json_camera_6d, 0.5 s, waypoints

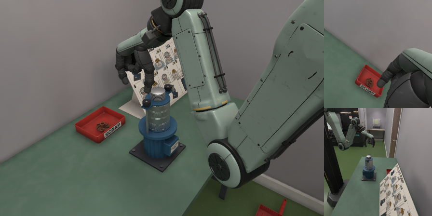R -73 -69 665, -1 81 58, -81 -34 47, 39, tips 19 16 149, 19 95 150, 8 53 89, -14 48 79. Camera 678, 1 -82 -58
{"arm": {"position": [-0.073, -0.069, 0.665], "rotation": [-0.583, 0.467, -0.665, -0.812, -0.345, 0.471], "gripper": 0.039, "thumb": [0.019, 0.016, 0.149], "index": [0.019, 0.095, 0.150], "middle": [0.008, 0.053, 0.089], "ring": [-0.014, 0.048, 0.079]}}

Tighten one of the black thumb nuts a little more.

{"done": true}
